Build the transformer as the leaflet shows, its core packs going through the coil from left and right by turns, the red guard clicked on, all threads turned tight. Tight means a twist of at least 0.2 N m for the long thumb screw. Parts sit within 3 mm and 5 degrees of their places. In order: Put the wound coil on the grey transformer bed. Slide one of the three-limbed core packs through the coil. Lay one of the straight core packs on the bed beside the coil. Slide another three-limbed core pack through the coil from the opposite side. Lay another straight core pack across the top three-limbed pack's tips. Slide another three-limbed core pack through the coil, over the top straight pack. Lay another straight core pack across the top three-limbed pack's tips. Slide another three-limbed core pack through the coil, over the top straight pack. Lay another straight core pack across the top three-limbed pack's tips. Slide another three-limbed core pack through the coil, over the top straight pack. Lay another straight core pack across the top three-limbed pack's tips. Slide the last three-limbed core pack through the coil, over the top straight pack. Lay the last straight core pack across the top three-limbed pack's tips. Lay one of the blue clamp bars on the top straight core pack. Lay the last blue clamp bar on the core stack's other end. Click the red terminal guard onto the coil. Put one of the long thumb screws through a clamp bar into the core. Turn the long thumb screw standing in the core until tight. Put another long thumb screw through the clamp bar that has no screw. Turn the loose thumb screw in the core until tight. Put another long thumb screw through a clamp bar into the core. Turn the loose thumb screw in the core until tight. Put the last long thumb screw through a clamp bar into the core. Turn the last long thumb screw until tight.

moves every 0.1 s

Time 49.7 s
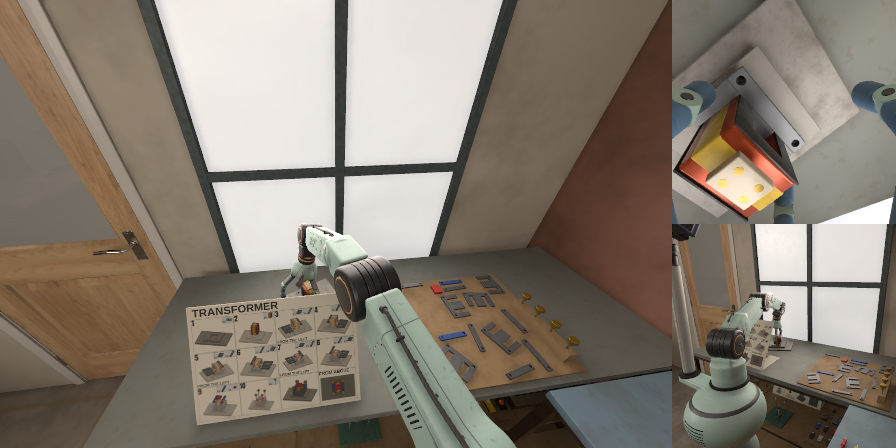C532 R466664392480597488418490557108t500438647i553531647m446531647e515579324

R500492500
hold
hold
hold
R501490500
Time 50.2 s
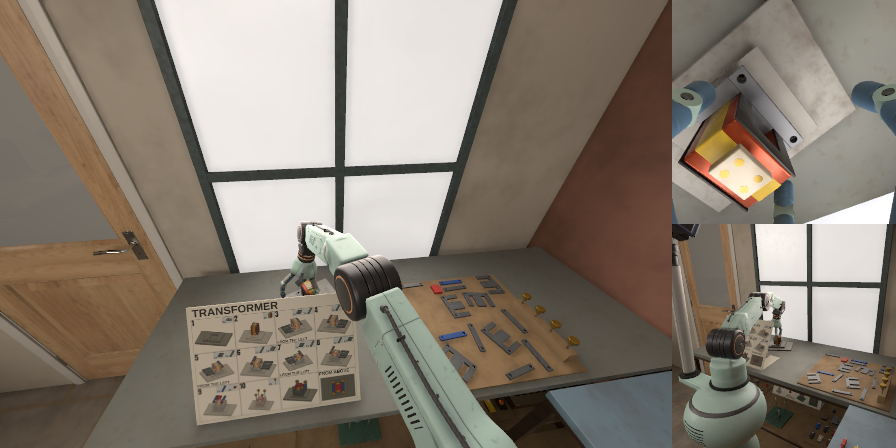C532 R466662392480597488418490557108t500438647i553531647m446531647e516579324

R503480501500501499500
R510473502500503499500
R520473505500506499500
R534480509500512498500
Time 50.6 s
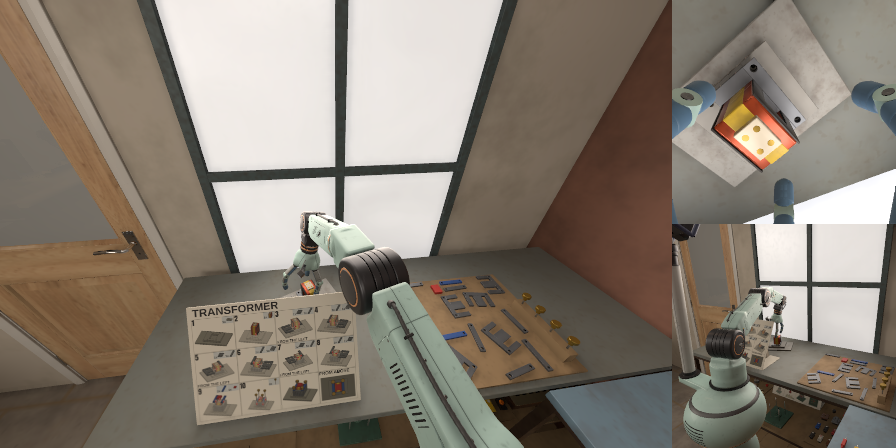C532 R469652393480597489420491560108t500438647i553531647m446531647e519572323

R546491512499518496500
R552500513499521496500
R554504514500524496500
R554505514501527496500
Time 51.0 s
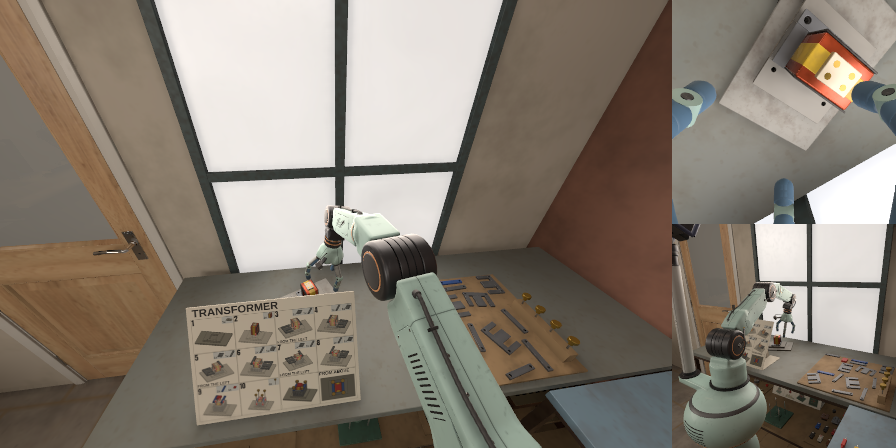C532 R492650400483598494444495583108t500438647i554531647m446531647e529564324

R554506514501528496500
R554507513501529496500
R554507513501530497500
R554506514501531498500
